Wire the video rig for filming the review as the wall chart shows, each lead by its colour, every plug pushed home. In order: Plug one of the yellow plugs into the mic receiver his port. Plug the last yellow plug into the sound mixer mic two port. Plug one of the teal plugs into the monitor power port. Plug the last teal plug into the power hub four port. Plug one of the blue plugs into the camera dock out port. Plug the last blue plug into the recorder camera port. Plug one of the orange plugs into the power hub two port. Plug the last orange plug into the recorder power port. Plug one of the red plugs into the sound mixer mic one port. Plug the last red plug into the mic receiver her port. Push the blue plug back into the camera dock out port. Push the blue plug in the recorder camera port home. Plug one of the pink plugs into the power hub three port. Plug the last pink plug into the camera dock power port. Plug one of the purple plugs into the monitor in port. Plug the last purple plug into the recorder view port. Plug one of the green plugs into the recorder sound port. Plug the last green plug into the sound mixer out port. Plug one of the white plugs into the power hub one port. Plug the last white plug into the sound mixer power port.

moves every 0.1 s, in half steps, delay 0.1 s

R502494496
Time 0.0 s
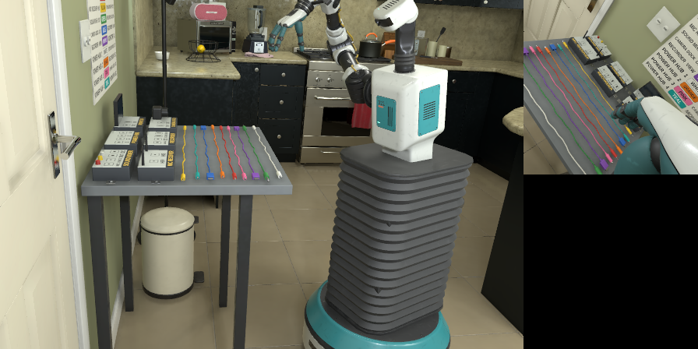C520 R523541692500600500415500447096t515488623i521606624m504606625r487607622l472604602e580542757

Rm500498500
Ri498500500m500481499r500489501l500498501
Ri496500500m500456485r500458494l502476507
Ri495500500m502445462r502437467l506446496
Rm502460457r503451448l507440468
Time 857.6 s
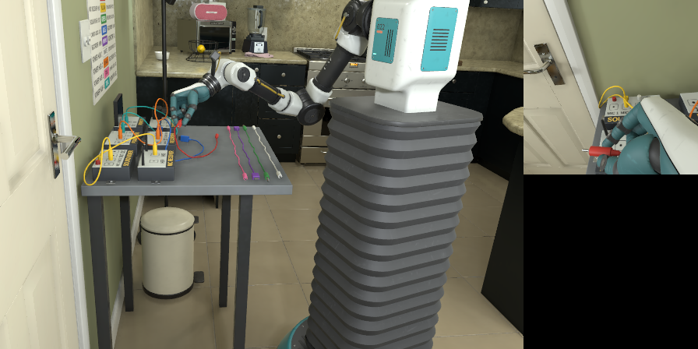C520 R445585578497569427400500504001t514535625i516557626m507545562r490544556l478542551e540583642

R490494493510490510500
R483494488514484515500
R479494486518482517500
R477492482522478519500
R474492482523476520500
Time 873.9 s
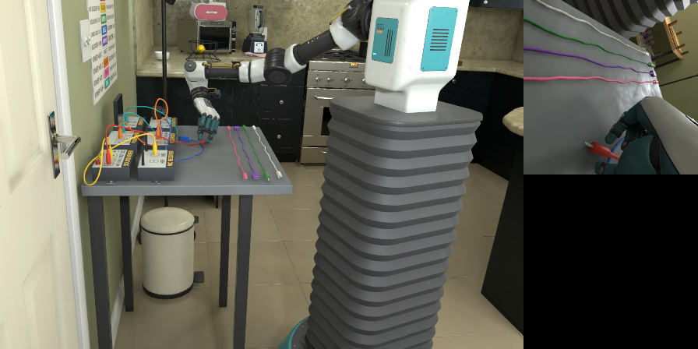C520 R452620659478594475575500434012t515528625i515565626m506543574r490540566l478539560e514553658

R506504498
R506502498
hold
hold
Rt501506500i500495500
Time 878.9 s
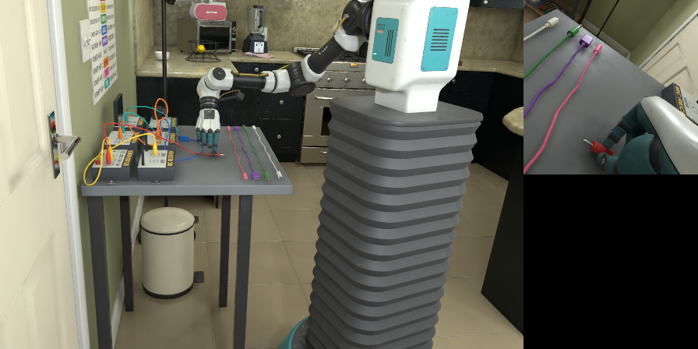C520 R465621624505600498506498400000t516536625i516558626m507544566r490542558l479540553e534563668

R505498474501516492500
R504498472500516490500
R504498472500516490500
R504496472500516490500
R504498472500516490500
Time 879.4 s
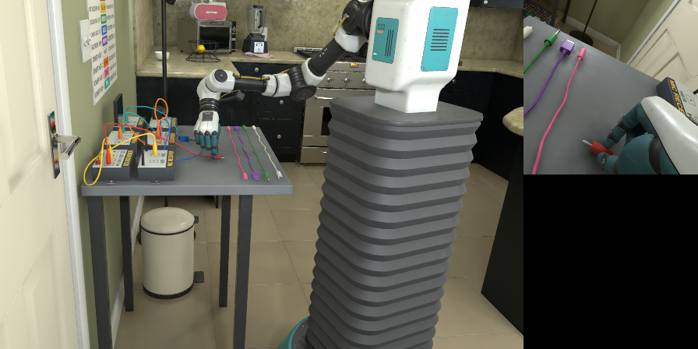C520 R466621617513599497492498400000t516536625i516558626m507544566r490542558l479540553e535567665

R502498473498516491500
R504498472498518491500
R503498470496518491500t500508497i501494498r500500501l500500501
R503500470496516491500t500507498i501495499
R501498472496516491500
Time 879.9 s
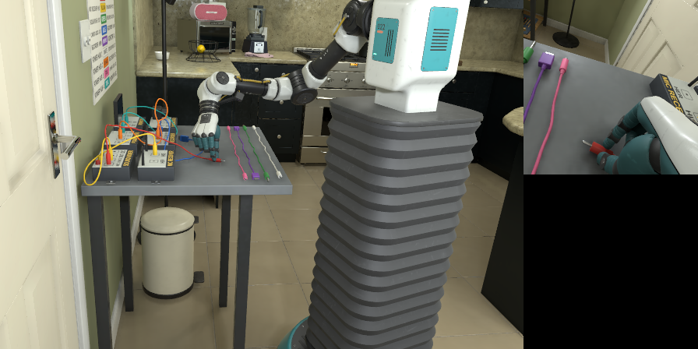C520 R467620611520598493477498403000t516537624i516557626m507544566r490542559l479540554e535570662

R501498472496516491500t499506498m500500501
R501498472496516491500t499507498i501492498
R503500470497516492500t500505498i501493498
R503500470497516492500t500506498
R503500470496516491500
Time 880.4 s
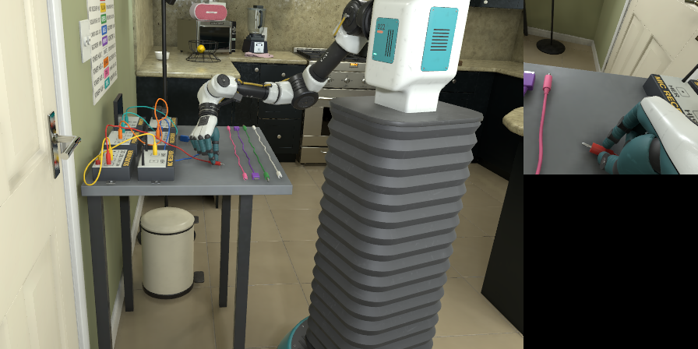C520 R467620604526596486464497407000t515538624i516557626m507544567r490542559l478540554e536572658

R501498472496516491500t500508498i501493498m500500499r500500499l500500499
R501498472496516491500
R501500472496516491500
R503500470496516491500
R503500470496516491500
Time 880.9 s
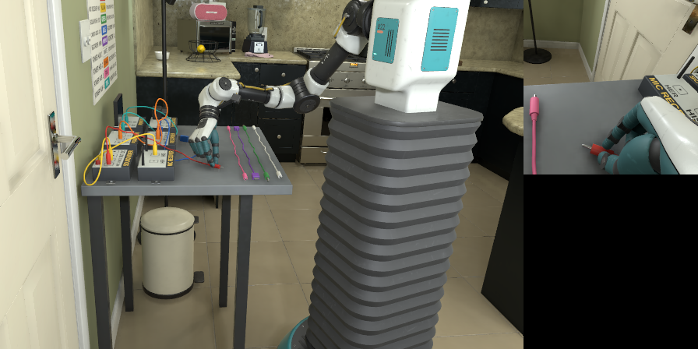C520 R467620597532592479451497413000t515538624i516557626m507544566r490542559l478540553e537575654

R503500470496516491500
R503500470496516491500t501508498
R503500470497516492500m500500501r500500501l501500501
R503500470497516492500
R503500470496516491500t501507497
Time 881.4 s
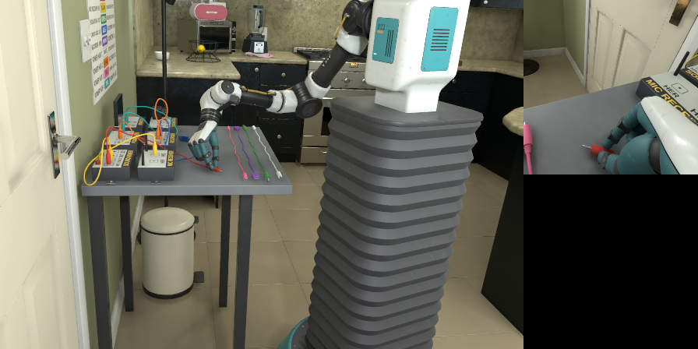C520 R467620590535589471439498420000t515539624i516557626m507544566r490542559l479540554e539578651

R503502470494516492500
R503500470494516492500
R501500472495514494500
R501500472495514494500
R500500470495512494500
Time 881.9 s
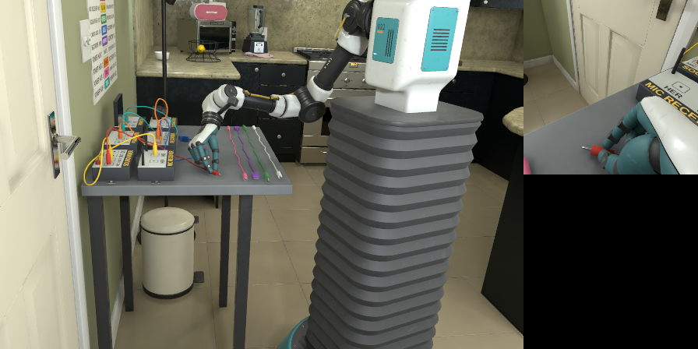C520 R468620583537585462429499429000t516540623i516557626m507544567r490542560l479540554e541581646

R503502470495512494500
R500502470494512495500
R501502472495512496500
R501502472495512496500
R502500473495510496500
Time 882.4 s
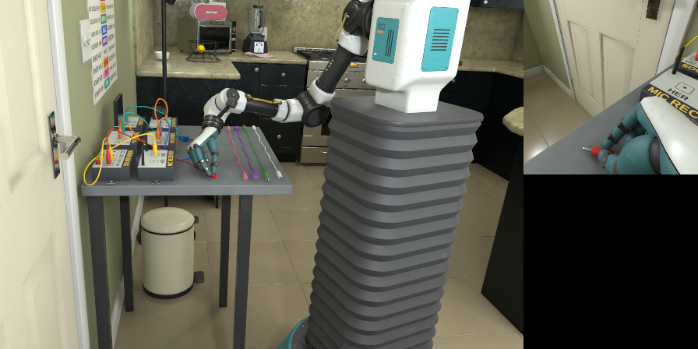C520 R467620576536581455422499437000t516540623i516556626m507544567r490542560l479540554e543584641

R501500482
R501500492499502498500
hold
Rt499503499i501493497
R502502499
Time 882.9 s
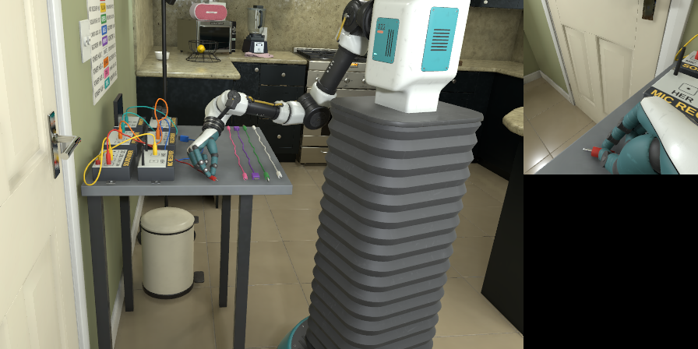C520 R467620573536580451420499440000t517541623i516555626m507544567r490542560l479540554e544585639

R501502494500502500500
R501502484499506498500
R502502476498508497500
R501502472495510496500t500505499i501495499
R501504472495510496500t499504499i500497499m500500499r500500499l500500499
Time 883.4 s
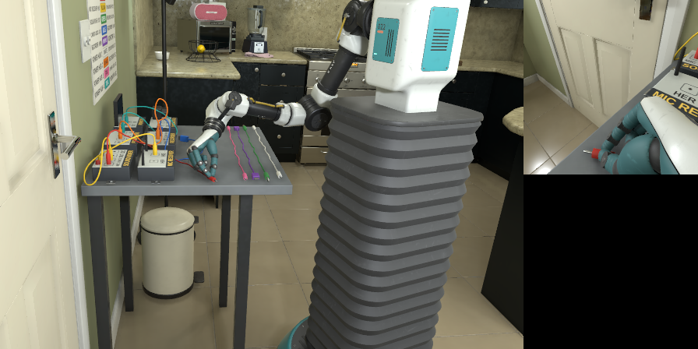C520 R467620570535578448418499443000t516541623i517552624m507544567r490542560l479540554e545586637

R499504473495510496500
R499504473495510496500
R499504473495510496500t500505498i501495498
R501504472495510496500t499507498i501494498
R501504472495510496500i501493497m500501499r499501499l500501499
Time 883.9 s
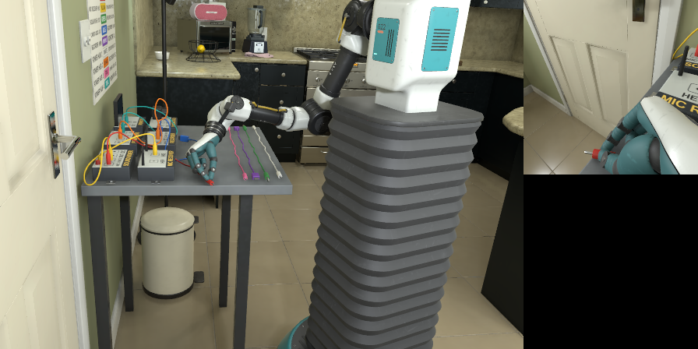C520 R467620563533574442413499451000t516540623i517552624m507544566r490541559l479540553e547588632

R501504472495510496500t500508497i502492497m500501498r499501498
R501504472495510496500m500501498l500501499
R500504477495508496500i501492497m500500498r500501498l500501499
R500502487
Rt499505499i500494498
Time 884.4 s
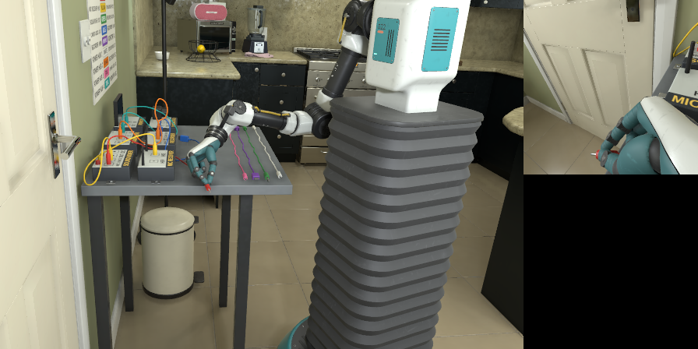C520 R466621557530570436409500458000t517541623i517552624m507545563r490543556l478542551e549590626

Rt498495501i500499501m500499511r500497510l501497508
hold
Rt499497501i501497500
Ri501496499
Rt500501500i499500500
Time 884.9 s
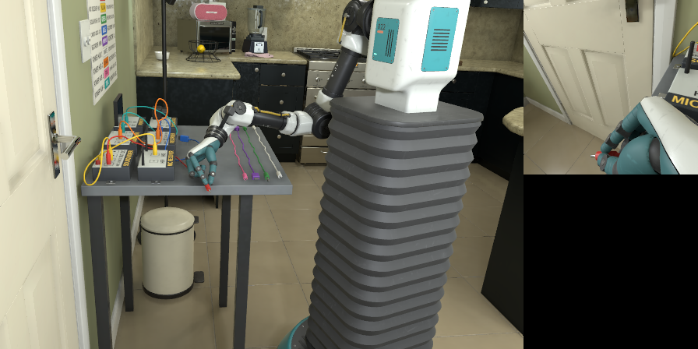C520 R466621557530570436409500458000t515536625i517550625m507544574r490540566l479539559e549590626

Rt500499500i499504501
Rt500497500i499510501
Rt500495500i499512501
Ri498514500
Ri499509498
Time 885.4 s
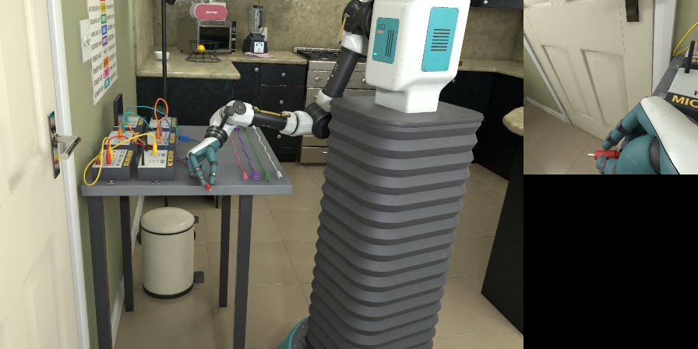C520 R466621557530570436409500458004t515532625i516558627m507544574r490540566l479539559e549590626

Ri500503499
Ri500499500
hold
hold
Ri500499500
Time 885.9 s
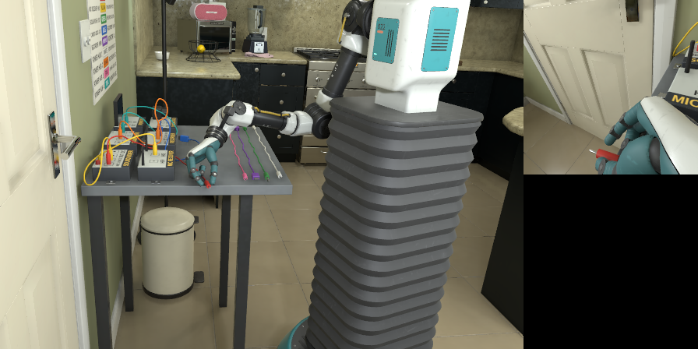C520 R466621557530570436409500458008t515531624i515563626m507544574r490540566l479539559e549590626

R502500499
hold
R502502499
R502502499
hold
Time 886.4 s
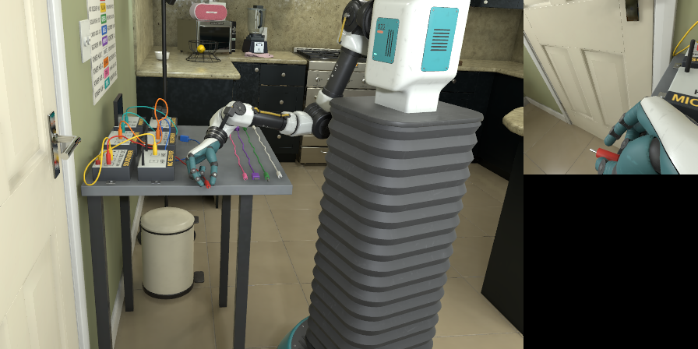C520 R466621557530570436409500458007t515531624i515562626m507544574r490540566l479539559e549590626

hold
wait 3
R500498497
hold
hold
R502498499
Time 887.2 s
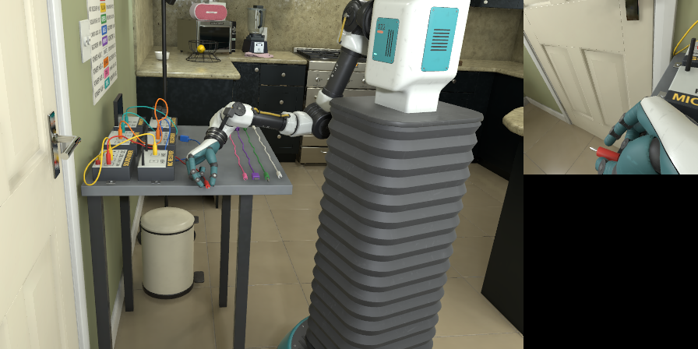C520 R466622557530570436409500458007t515531624i515562626m507544574r490540566l479539559e549590625

hold
hold
R501498502
hold
R501500504
R501500504
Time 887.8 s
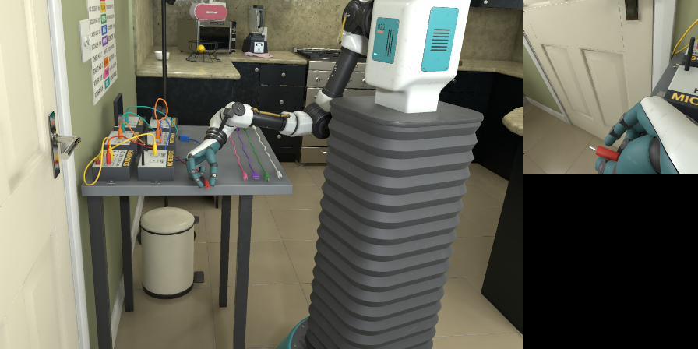C520 R466622557530570436409500458007t515531624i515562626m507544574r490540566l479539559e549590626

hold
Rt499500500
hold
Rt498500500
hold
Rt498505500i500494500
R503500500t499505500
Rt499505500i501494500
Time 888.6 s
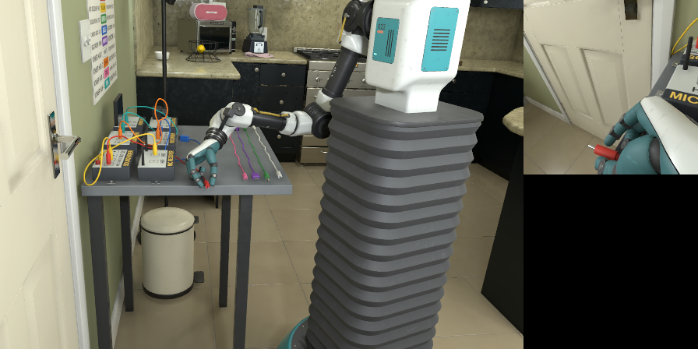C520 R466622558530570436409500458006t516532625i515561626m507544574r490540566l479539559e549590626

Rt499502499i501497499
Rt499506498i502492497m500500499r500500499l500500499
Rt499510497i502489496m500500497r500500497l501500497
Rt499510497
Rm500500497r500500497l501501497
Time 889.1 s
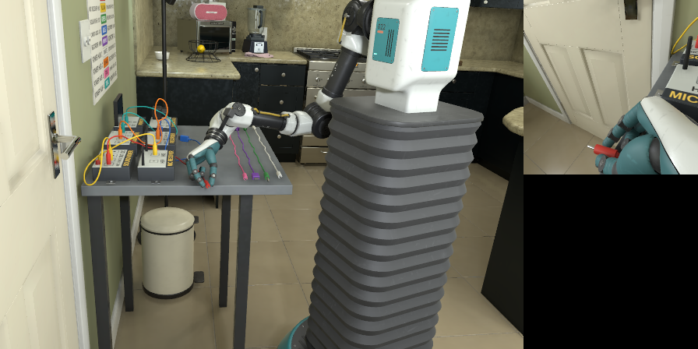C520 R466622558530570436409500458002t517534625i517557626m507544573r490540565l479539558e549590627

R502498499m500500497r500500497
R502494499m500500497l500500498
R500492500m500500497r500500497l500500498
R500486500t499508497i500491497m500500497l500500498
R502482499t500505498i500494498m500500497r500501498l500501498
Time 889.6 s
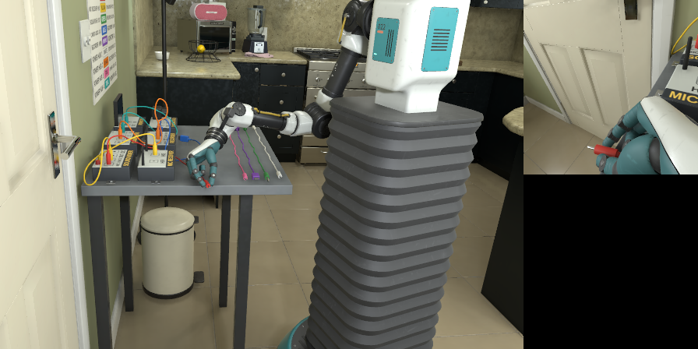C520 R466622558530570436409500458001t516535624i517558626m507544568r490540561l479540554e549590627

R503478498t501504499i501495499l500501499
R503480498t501505499m499500500r500502500l500500501
R502486499m500500502r500501501
hold
hold
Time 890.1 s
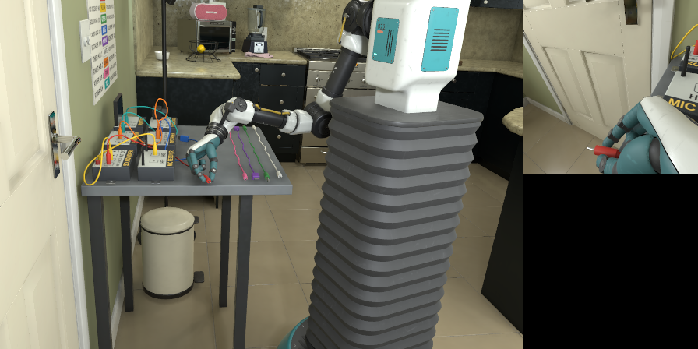C520 R466618559530570436409500458002t516534624i516558626m506544566r490542559l478540554e549589627

R500492497501500502500
R497472500506498505500t502509498i501491497
R493448500511494512500t502512496i501488495m500500498r500501499l500501499
R488424501516490518500t502512496m500500497r500501498l500501498
R486410501520488523500t501514495i502486495r500501497
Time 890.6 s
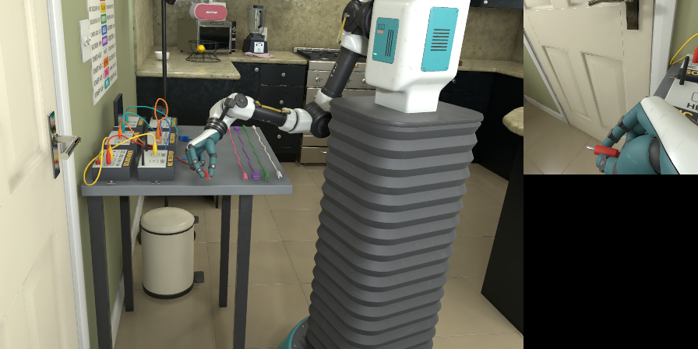C520 R465614559529574439410499456001t516535625i516557626m507544567r490542560l478540554e548589627

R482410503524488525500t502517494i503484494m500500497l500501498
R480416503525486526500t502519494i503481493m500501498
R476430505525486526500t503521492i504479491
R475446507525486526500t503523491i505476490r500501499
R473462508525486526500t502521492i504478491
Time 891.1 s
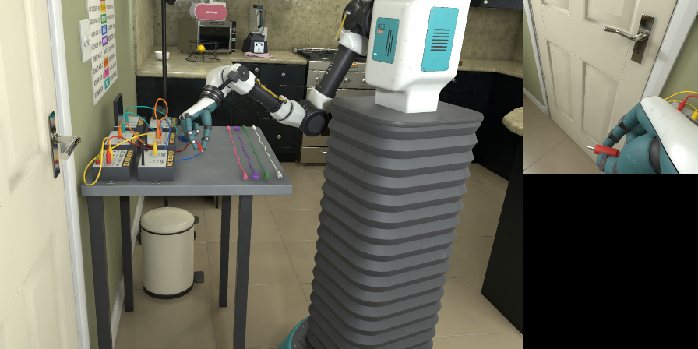C520 R460595561517589457417490446000t516536624i516557626m507545563r490543557l478542551e540587622

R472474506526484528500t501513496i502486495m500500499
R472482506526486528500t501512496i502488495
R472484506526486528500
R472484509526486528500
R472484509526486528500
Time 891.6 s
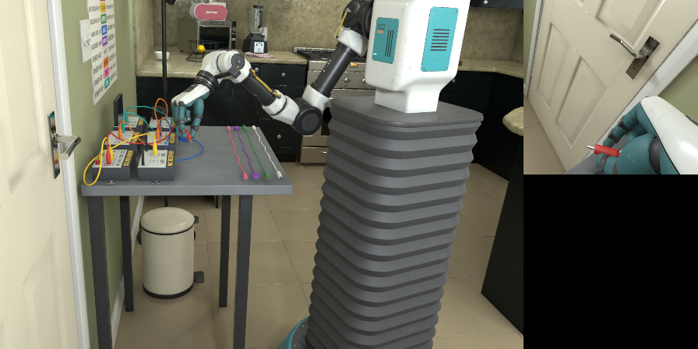C520 R452589564499598478427484433001t516535624i516557626m507545562r490543556l478542551e535584613

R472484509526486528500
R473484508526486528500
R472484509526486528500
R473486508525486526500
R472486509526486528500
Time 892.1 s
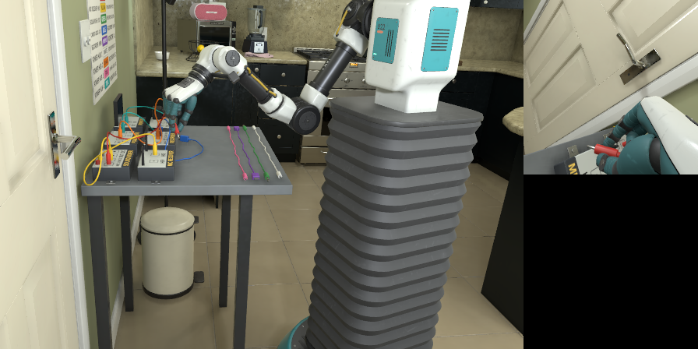C520 R443586567477597499440485422001t516535624i516557625m507545562r490543556l478542551e532582607

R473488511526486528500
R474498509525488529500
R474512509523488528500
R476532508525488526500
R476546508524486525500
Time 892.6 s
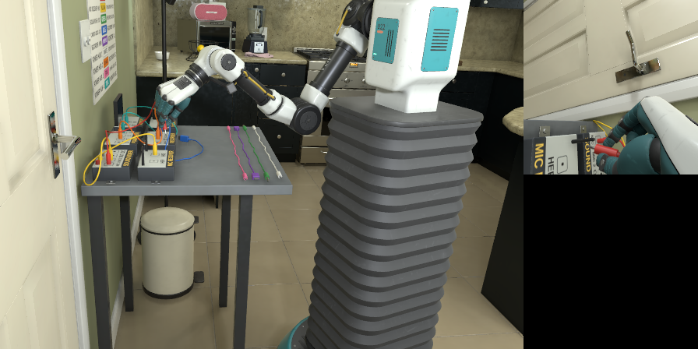C520 R435585570455588515452490413001t516535624i516557625m507545562r490543556l478542551e532582603

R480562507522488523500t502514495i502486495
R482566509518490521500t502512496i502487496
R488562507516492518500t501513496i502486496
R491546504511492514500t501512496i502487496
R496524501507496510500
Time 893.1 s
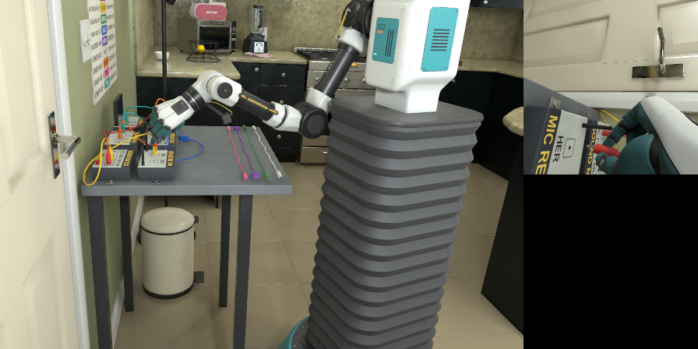C520 R429600573438575524462498408001t517536624i516558626m507545562r490543556l478542551e538585604

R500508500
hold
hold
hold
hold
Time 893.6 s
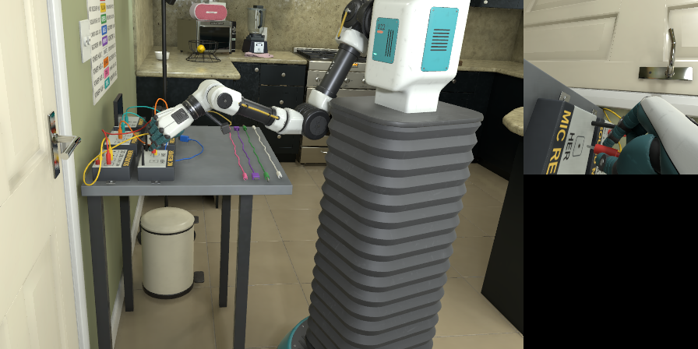C520 R428603573435571525464500407001t517536624i516558626m507545562r490543556l478542551e540586604

hold
hold
hold
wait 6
R502498499500498500500
R502500499
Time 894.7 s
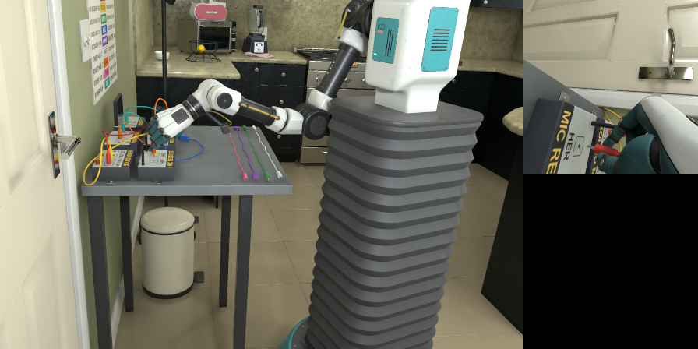C520 R428603573435571525464500407001t517536624i516558626m507545562r490543556l478542551e540586604

R503500500503496500500t500512496
R503500500
R503502500504498502500
R503502500504498502500
R504502499504496502500
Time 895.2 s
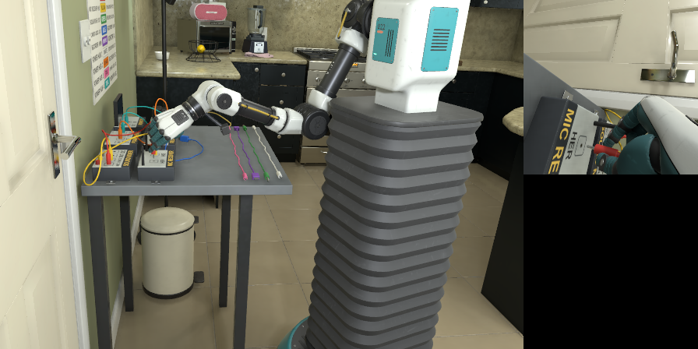C520 R427604573434570525466501406001t517536624i516558626m507545562r490543556l478542551e539586605

R503500498503496500500
R502500499503496500500
R502500499503498500500
R503502500503498500500
R504504499
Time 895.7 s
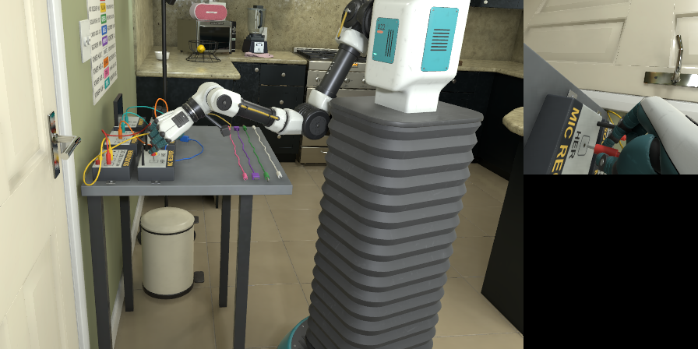C520 R427605573433570525468504405001t517536624i516558626m507545562r490543556l478542551e540586605

R504506499
R504506499
R504504499
R504506499
R504508499t500513496i503485494
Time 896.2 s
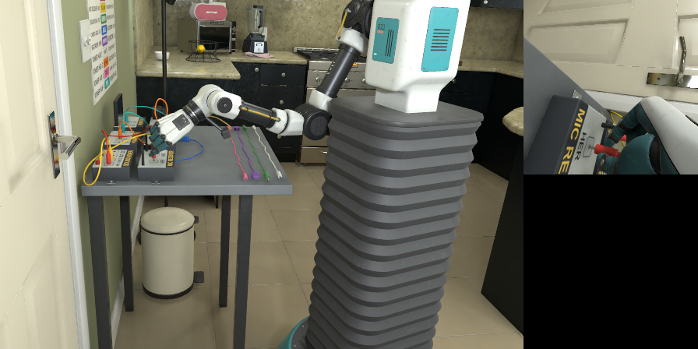C520 R428607573432569525469504405001t516536624i516558626m507545562r490543556l478542551e540586605

R503510500t500515495i503482493
Rt502518494i504480492
Rt502521492i504478490
R503502500t503523491i504475489
R503498500t503525490i501473487
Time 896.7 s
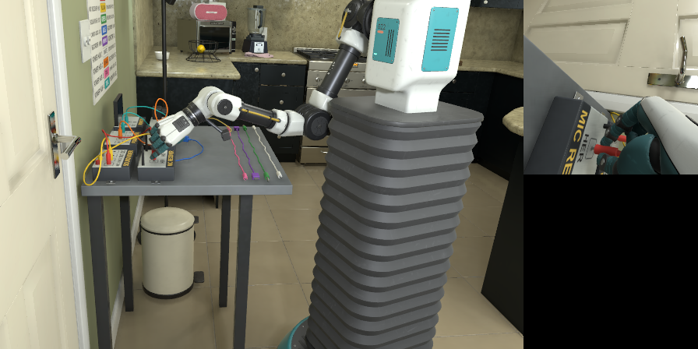C520 R428608573432569525469504405000t516536624i519557626m507545562r490543556l478542551e541586605

hold
R500494500i505474488
Rt503518493i503481492
Rt502511496i502487495
hold
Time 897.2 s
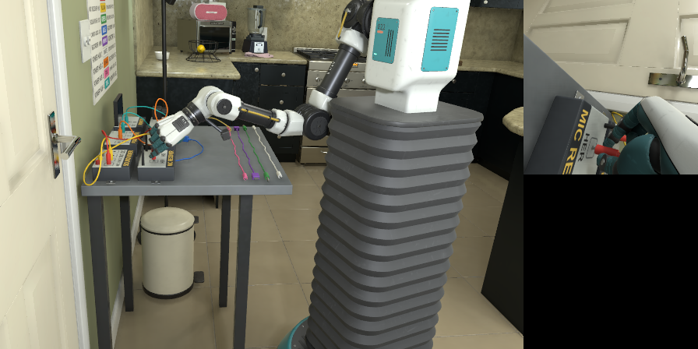C520 R428608573433570525469504405001t516536624i516557626m507545562r490543556l478542551e540586605

Rt502512496
Ri502488496
R504494499
hold
hold
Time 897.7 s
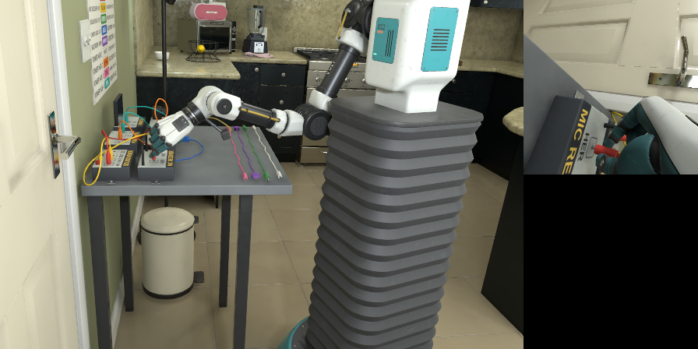C520 R428608573433570525469504405002t517535624i516557626m507545562r490543556l478542551e540586605

hold
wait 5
Rt500506498i501494498
Rt500501500i500499500
Rt500498500i500502500
Rt500496500i499504500
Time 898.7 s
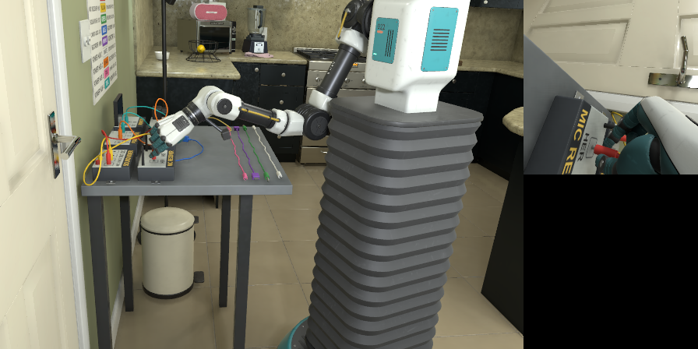C520 R428608573433569525469504405004t517533625i516558626m507545562r490543556l478542551e540586605

Rt500496500
hold
Rt499500500i500502500m500499505r500498503l501498502
Rm500499504r500499503l500499503
Rm499499507r500498506l501498506
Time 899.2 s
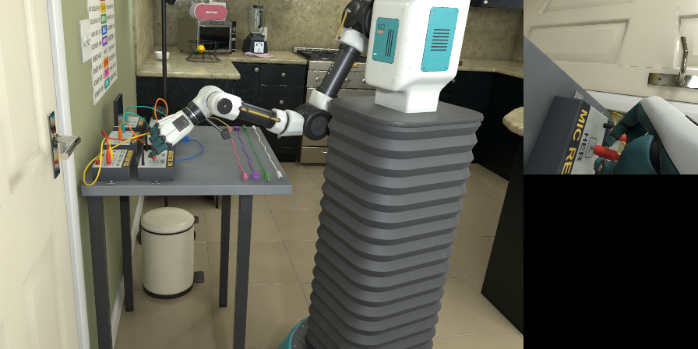C520 R428608573433569525469504405008t516530625i515562626m507544565r490542558l478541552e540586605

Rt499501500m499500503r500499504l500499504
Rl500500502
Rm500500502r500500502l500500502
R503490500
R501482502m500500502r500500502
R501472502m500500502r500500502l500500501
